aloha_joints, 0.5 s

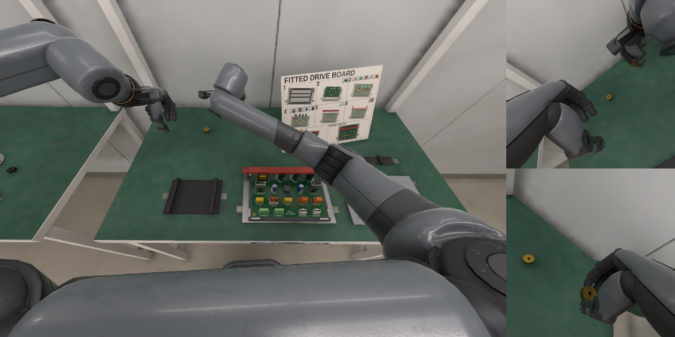R joints 58 13 -49 78 20 -84 61, 674 45 140, 0 0 -100, 100 -4 0, 19, tips 16 30 123, 25 66 124, 6 65 124, -14 43 56. L joints 74 95 -66 117 -100 59 -137, 527 229 239, 0 0 -100, -100 6 0, 35, tips 17 -21 124, 26 -72 125, 6 -72 125, -13 -40 66. Torso joints 648. Base. Head -3 56. Camera 121 -3 579, 56 -3 -83, -5 -100 0
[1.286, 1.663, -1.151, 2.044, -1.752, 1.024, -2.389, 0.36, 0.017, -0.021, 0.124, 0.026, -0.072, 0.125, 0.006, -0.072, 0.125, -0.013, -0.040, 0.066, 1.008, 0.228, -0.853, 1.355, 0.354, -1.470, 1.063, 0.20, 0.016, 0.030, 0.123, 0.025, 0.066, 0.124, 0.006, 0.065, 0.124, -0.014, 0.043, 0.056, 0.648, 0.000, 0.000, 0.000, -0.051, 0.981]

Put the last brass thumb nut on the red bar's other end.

[1.288, 1.663, -1.148, 2.040, -1.746, 1.027, -2.394, 0.36, 0.017, -0.022, 0.124, 0.026, -0.072, 0.125, 0.006, -0.071, 0.125, -0.013, -0.040, 0.066, 1.016, 0.231, -0.857, 1.355, 0.362, -1.471, 1.066, 0.04, 0.020, 0.050, 0.116, 0.024, 0.053, 0.120, 0.006, 0.056, 0.120, -0.013, 0.043, 0.056, 0.632, 0.000, 0.000, 0.000, -0.048, 0.981]
